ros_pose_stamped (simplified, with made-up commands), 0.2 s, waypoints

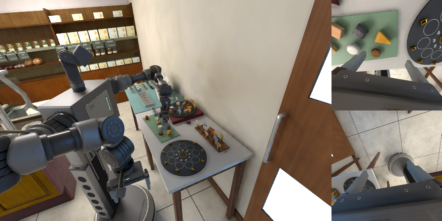R 410 -359 1141, 0 0 -100, -88 -47 0, 110. L 417 288 968, -8 -17 -98, 30 -94 13, 110. Base. Camera 628 -663 1667, -17 85 -50, 99 14 -9
right_pose: {position: {x: 0.4099, y: -0.3595, z: 1.1410}, orientation: {x: -0.858, y: 0.513, z: -0.001, w: 0.001}}
right_gripper: {position: 0.1100}
left_pose: {position: {x: 0.4166, y: 0.2877, z: 0.9684}, orientation: {x: 0.985, y: 0.148, z: -0.054, w: 0.076}}
left_gripper: {position: 0.1100}
base: {forward: 0.0000, left: 0.0000, turn_left: 0.000}

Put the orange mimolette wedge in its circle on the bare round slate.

right_pose: {position: {x: 0.4100, y: -0.3587, z: 1.1418}, orientation: {x: -0.859, y: 0.512, z: 0.000, w: 0.002}}
left_pose: {position: {x: 0.4337, y: 0.2992, z: 0.9783}, orientation: {x: 0.999, y: 0.042, z: -0.011, w: 0.017}}
base: {forward: -0.0008, left: 0.0000, turn_left: 0.000}
